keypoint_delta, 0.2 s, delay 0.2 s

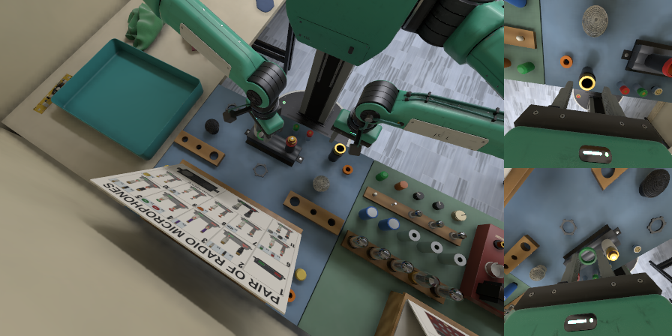R 10 604 323, -2 100 -2, -53 0 85, 34. L 255 638 299, -1 100 0, -85 0 53, 58. Base. Camera 745, -4 94 33, 100 4 0

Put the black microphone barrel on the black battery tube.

R483492543484501532515500471 L500500500499500501499500501 B500500500
